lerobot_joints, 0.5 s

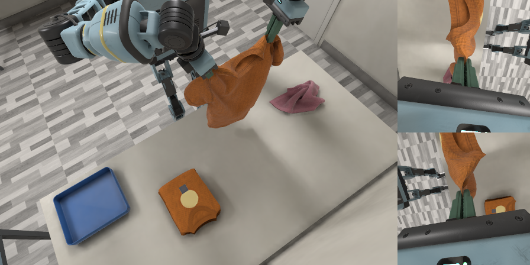R joints 126 30 -94 79 -56 88 -39, 494 -110 479, -3 34 -94, 100 1 -2, 2. L joints 132 23 -102 72 128 -91 -48, 501 99 498, -3 -25 -97, -99 14 -1, 3. Torso joints 505. Base. Camera 867 -329 999, -40 17 -90, 52 85 -7
{"right_j1.pos": 126.1, "right_j2.pos": 30.1, "right_j3.pos": -93.9, "right_j4.pos": 79.3, "right_j5.pos": -56.0, "right_j6.pos": 88.1, "right_j7.pos": -38.5, "right_grip.pos": 2, "left_j1.pos": 132.4, "left_j2.pos": 23.3, "left_j3.pos": -101.5, "left_j4.pos": 72.2, "left_j5.pos": 128.0, "left_j6.pos": -90.7, "left_j7.pos": -48.5, "left_grip.pos": 2, "t1.pos": 505.5, "forward.pos": 0.0, "left.pos": 0.0, "turn_left.pos": 0.0}

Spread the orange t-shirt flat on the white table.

{"right_j1.pos": 128.5, "right_j2.pos": 26.5, "right_j3.pos": -94.5, "right_j4.pos": 75.0, "right_j5.pos": -56.5, "right_j6.pos": 92.9, "right_j7.pos": -38.4, "right_grip.pos": 0, "left_j1.pos": 133.0, "left_j2.pos": 25.1, "left_j3.pos": -102.0, "left_j4.pos": 74.7, "left_j5.pos": 127.6, "left_j6.pos": -88.3, "left_j7.pos": -40.4, "left_grip.pos": 0, "t1.pos": 505.5, "forward.pos": 0.0, "left.pos": 0.0, "turn_left.pos": 0.0}
